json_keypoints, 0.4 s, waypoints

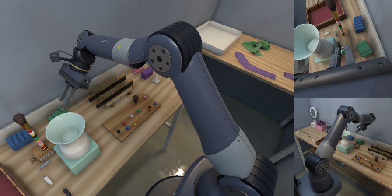R 668 91 197, 6 67 -74, 100 -8 0, 15. Base. Camera 225 267 659, 33 -59 -73, -82 -56 8
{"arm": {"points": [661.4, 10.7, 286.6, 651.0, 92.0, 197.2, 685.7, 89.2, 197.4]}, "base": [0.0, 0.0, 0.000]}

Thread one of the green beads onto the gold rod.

{"arm": {"points": [661.1, 31.1, 277.3, 653.7, 112.2, 187.9, 682.6, 109.8, 188.1]}, "base": [0.0, 0.2, 0.000]}
